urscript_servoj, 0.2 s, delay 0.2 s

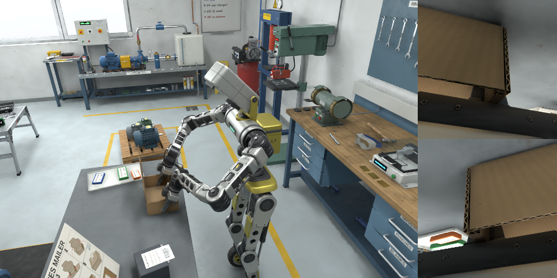R joints 61 37 -85 102 37 -71 71, 506 -133 36, 50 1 -87, -2 100 0, 10. L joints 61 31 -86 101 35 -76 76, 501 97 34, 50 1 -87, -1 100 0, 10. Torso joints 486. Base. Camera 517 1270 1007, -19 -87 -46, -97 23 -3
servoj([1.0703, 0.6544, -1.4831, 1.7887, 0.6428, -1.2397, 1.2347]) # right
rq_move(233) # right
servoj([1.0687, 0.5389, -1.4942, 1.7579, 0.6063, -1.3224, 1.3275]) # left
rq_move(233) # left
set_torso([0.486])
set_base([0.000, 0.000, 0.0000])

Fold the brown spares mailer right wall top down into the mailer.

servoj([1.0497, 0.7486, -1.4923, 1.7984, 0.6464, -1.1561, 1.1880]) # right
rq_move(235) # right
servoj([1.0435, 0.4284, -1.5001, 1.6912, 0.5610, -1.3581, 1.3800]) # left
rq_move(238) # left
set_base([0.000, 0.000, -0.0003])
